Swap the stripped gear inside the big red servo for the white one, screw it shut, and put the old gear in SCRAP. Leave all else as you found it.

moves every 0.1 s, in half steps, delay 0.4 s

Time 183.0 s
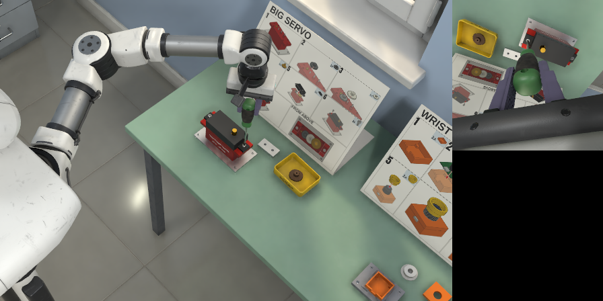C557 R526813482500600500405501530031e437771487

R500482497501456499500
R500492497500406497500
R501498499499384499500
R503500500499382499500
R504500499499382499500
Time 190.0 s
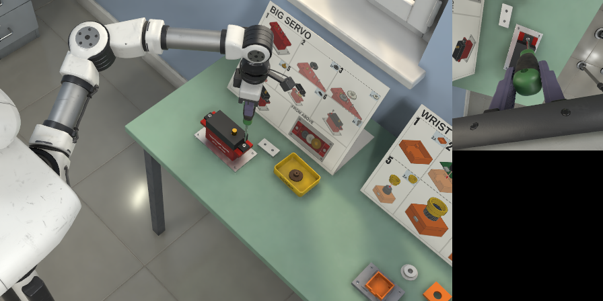C557 R527811483500600500489500401031e437761484

R499500501500382500500e500484494
R496500501499380499500e496492498
R494500503499380499500e496508504
R497498500500380500500
R497502497500388500500e499500501
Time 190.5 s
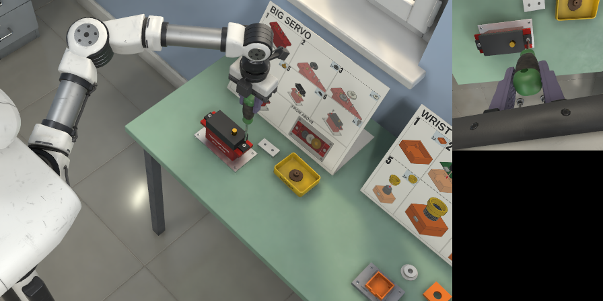C557 R527811484500600500584500446031e436756483

R499510499500430500500e496516507
R499520499500474500500e498528510
R501516499
hold
R500502500
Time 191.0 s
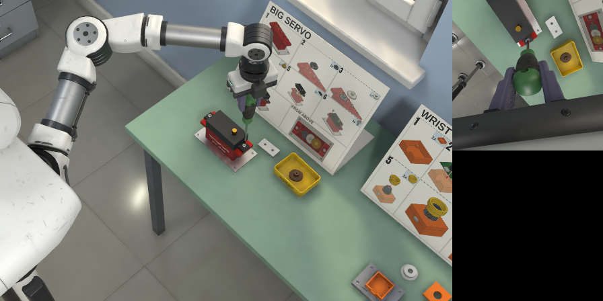C557 R526811484500600500587500549031e436755483

hold
R497502503499508499500
R501502501500550500500
R504502499501594501500
R506502500501616501500
